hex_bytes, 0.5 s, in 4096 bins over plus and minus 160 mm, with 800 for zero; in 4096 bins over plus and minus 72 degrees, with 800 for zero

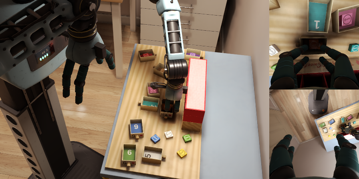R -111 561 542, 0 100 0, 53 0 85, 112, tips 19 -66 131, 19 66 131, -19 66 131, -19 -66 131. L 147 1016 829, 1 100 9, 16 -9 98, 30, tips 19 23 131, 19 -23 131, -19 -22 131, -19 22 131. Base. Camera 1873, 0 74 67, 100 1 0

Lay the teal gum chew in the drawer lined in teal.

800800800800800800000800800800800800800800800800800800800A1393B7A681C79B7E9ACF8008278018007DD8008007CB804800835804800800800
